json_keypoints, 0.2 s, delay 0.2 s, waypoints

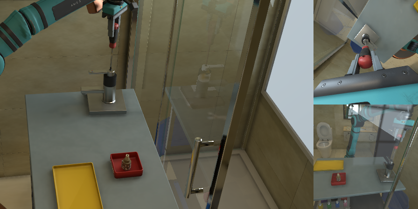R 606 420 1187, 0 0 -100, -43 -90 0, 31. Base. Camera 644 -1308 2104, 7 81 -58, 99 -2 11
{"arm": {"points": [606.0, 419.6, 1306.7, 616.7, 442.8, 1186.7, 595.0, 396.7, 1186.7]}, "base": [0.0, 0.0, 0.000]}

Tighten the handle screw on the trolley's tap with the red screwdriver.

{"arm": {"points": [605.3, 418.6, 1304.2, 624.6, 424.6, 1184.1, 585.0, 412.3, 1184.3]}, "base": [-0.2, -0.1, 0.000]}
